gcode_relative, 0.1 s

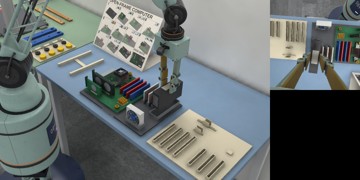R 667 36 930, 1 1 -100, -66 75 0, 39. Base. Camera 521 -1058 1744, 0 79 -61, 100 0 1

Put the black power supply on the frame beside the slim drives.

G91 G1 X-1.6 Y-1.4 Z-5.2 A-0.4 B0.0 C0.9 S29.6
